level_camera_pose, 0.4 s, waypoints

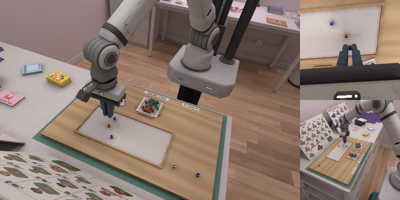R -103 460 409, 0 100 0, -93 0 37, 9. Camera 528, 6 69 72, 100 -8 0
R474615352500600500407500537009

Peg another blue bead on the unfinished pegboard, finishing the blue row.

R498616373500600501407500537006
